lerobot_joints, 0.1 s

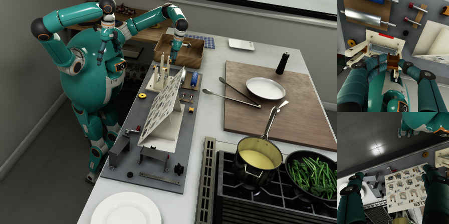R joints 3 143 42 93 -31 107 127, 278 -265 405, 0 0 -100, 0 100 0, 126, tips 0 -75 146, 12 74 147, -12 74 147. L joints 119 65 -87 96 -57 97 -8, 418 179 231, -12 0 -99, 45 -89 -5, 20, tips 0 19 145, 12 -18 146, -12 -18 146. Torso joints 485. Base. Camera 1018 -1273 1078, -29 73 -62, 89 45 10
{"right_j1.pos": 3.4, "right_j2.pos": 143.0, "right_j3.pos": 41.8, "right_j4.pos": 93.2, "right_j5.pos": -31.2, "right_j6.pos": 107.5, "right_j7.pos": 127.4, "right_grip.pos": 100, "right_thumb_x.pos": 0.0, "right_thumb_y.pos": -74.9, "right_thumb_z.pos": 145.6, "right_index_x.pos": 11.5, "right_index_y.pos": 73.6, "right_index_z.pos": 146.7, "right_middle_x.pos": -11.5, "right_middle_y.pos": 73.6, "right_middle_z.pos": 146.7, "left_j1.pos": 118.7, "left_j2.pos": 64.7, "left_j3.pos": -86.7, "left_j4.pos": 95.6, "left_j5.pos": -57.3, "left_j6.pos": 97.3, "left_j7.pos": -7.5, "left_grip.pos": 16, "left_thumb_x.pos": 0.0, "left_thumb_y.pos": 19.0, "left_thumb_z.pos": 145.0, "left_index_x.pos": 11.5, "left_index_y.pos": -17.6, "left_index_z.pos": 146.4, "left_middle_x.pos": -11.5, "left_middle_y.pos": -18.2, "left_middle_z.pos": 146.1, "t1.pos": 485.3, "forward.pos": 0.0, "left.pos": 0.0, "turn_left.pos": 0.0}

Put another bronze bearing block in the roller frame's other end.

{"right_j1.pos": 3.5, "right_j2.pos": 143.0, "right_j3.pos": 41.8, "right_j4.pos": 93.2, "right_j5.pos": -31.2, "right_j6.pos": 107.5, "right_j7.pos": 127.5, "right_grip.pos": 100, "right_thumb_x.pos": 0.0, "right_thumb_y.pos": -74.9, "right_thumb_z.pos": 145.6, "right_index_x.pos": 11.5, "right_index_y.pos": 73.6, "right_index_z.pos": 146.8, "right_middle_x.pos": -11.5, "right_middle_y.pos": 73.6, "right_middle_z.pos": 146.8, "left_j1.pos": 119.4, "left_j2.pos": 62.5, "left_j3.pos": -83.8, "left_j4.pos": 101.4, "left_j5.pos": -54.9, "left_j6.pos": 96.8, "left_j7.pos": -8.7, "left_grip.pos": 4, "left_thumb_x.pos": 0.0, "left_thumb_y.pos": 3.0, "left_thumb_z.pos": 138.7, "left_index_x.pos": 11.5, "left_index_y.pos": -3.9, "left_index_z.pos": 141.7, "left_middle_x.pos": -11.5, "left_middle_y.pos": -6.3, "left_middle_z.pos": 141.8, "t1.pos": 485.4, "forward.pos": 0.0, "left.pos": 0.0, "turn_left.pos": 0.0}
